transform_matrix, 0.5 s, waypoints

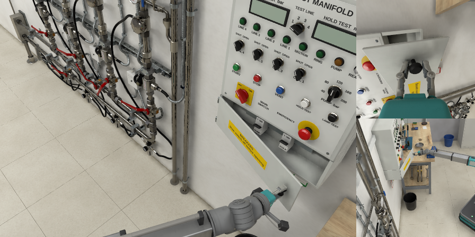R 441 -975 1139, 57 -78 -25, -15 21 -97, 27. Camera -127 -642 2020, 72 1 -70, 2 -100 0
matrix: -0.810 -0.146 0.569 0.441 -0.587 0.209 -0.782 -0.975 -0.005 -0.967 -0.255 1.139; gripper: 0.027

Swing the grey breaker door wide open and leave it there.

matrix: -0.905 -0.108 0.411 0.409 -0.425 0.237 -0.874 -0.867 -0.003 -0.966 -0.260 1.138; gripper: 0.001
